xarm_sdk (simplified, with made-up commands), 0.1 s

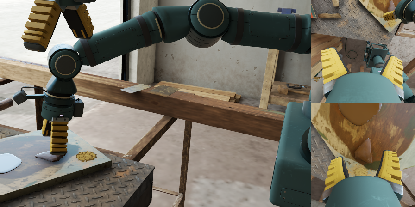R 675 187 856, 11 12 -99, 73 -68 0, 73. L 535 339 1131, 0 0 -100, 0 -100 0, 87. Camera 177 839 1254, 33 -88 -34, -93 -37 5
right.set_servo_cartesian([675.1, 187.0, 855.7, 179.9, -9.1, 47.2])
right.set_gripper_position(714)
left.set_servo_cartesian([534.8, 338.6, 1130.7, 180.0, 0.0, 0.0])
left.set_gripper_position(848)

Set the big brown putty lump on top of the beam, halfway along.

right.set_servo_cartesian([675.1, 187.1, 839.7, 179.9, -9.2, 46.7])
right.set_gripper_position(676)
